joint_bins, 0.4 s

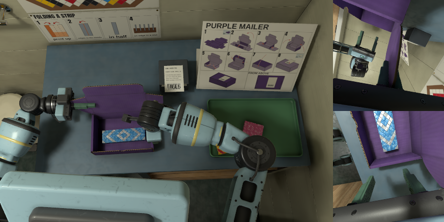R joints 119 27 -91 99 92 -90 -21, 501 -97 946, 2 0 -100, 100 4 2, 66. L joints 83 35 -53 66 142 -68 103, 607 125 975, 0 -100 -9, 99 1 -13, 3. Torso joints 406. Base. Camera 257 -141 1945, 30 0 -95, -4 -100 -1

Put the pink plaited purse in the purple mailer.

127 182 125 151 126 129 151 154 128 128 128 128 128 128 128 11 128 128 128 128
